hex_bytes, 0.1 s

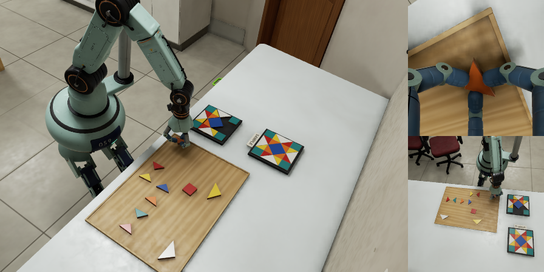R -17 1002 931, 0 100 0, 100 0 2, 18, tips 0 -17 132, 15 8 132, -15 8 132. Base. Camera 1036, 6 72 69, 100 -8 0

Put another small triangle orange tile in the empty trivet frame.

8668C27D27E7805704F9C800800800800800800800800800800800800
